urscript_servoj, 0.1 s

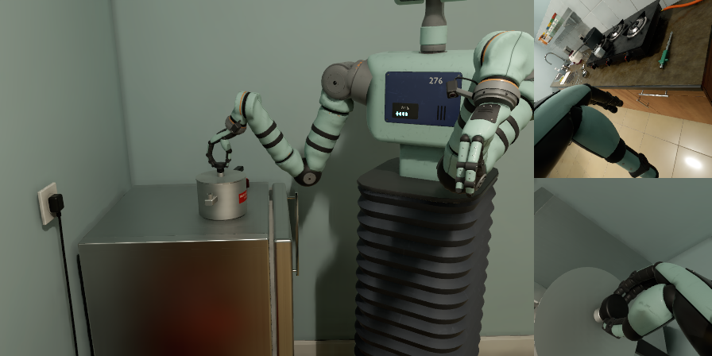R joints 2 18 49 135 60 -156 96, 224 -550 1007, 1 0 -100, 18 -98 0, 28, tips 12 18 104, 20 59 105, 5 59 105. L joints 59 -10 30 107 43 -154 45, 528 225 1144, 0 0 -100, -100 0 0, 81, tips 13 10 103, 18 -89 104, 3 -90 105. Torso joints 325. Base. Camera 1266 374 1349, -78 -56 -27, -58 82 -3
servoj([0.0288, 0.3151, 0.8546, 2.3512, 1.0447, -2.7205, 1.6728]) # right
rq_move(166) # right
set_thumb([0.012, 0.018, 0.104]) # right
set_index([0.020, 0.059, 0.105]) # right
set_middle([0.005, 0.059, 0.105]) # right
servoj([1.0322, -0.1743, 0.5188, 1.8739, 0.7492, -2.6863, 0.7818]) # left
rq_move(0) # left
set_thumb([0.013, 0.010, 0.103]) # left
set_index([0.018, -0.089, 0.104]) # left
set_middle([0.003, -0.090, 0.105]) # left
set_torso([0.325])
set_base([0.000, 0.000, 0.0000])

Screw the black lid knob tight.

servoj([0.1622, 0.2348, 0.8694, 2.3220, 0.8432, -2.8098, 1.7310]) # right
rq_move(213) # right
set_thumb([0.013, 0.022, 0.104]) # right
set_index([0.020, 0.057, 0.105]) # right
set_middle([0.005, 0.057, 0.105]) # right
servoj([1.0378, -0.1793, 0.5228, 1.8779, 0.7486, -2.6950, 0.7835]) # left
set_base([0.000, 0.000, 0.0002])
